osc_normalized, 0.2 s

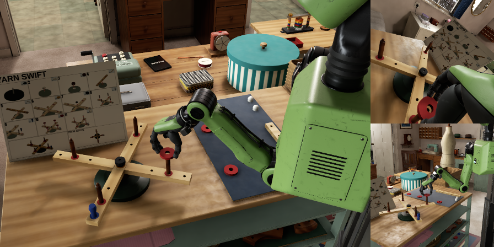R 461 -190 169, 0 1 -100, 99 -17 0, 42, tips 15 15 124, 24 71 125, 7 72 125, -10 43 56. Base. Camera 101 628 947, 27 -75 -60, -94 -35 1

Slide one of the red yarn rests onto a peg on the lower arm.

[-0.001, -0.001, -0.062, 0.000, 0.000, 0.000, 0.44, 0.000, 0.000, 0.000, 0.000, 0.000, 0.000, 0.000, 0.000, 0.000, 0.000, 0.000, 0.000, 0.000, 0.000, 0.000]
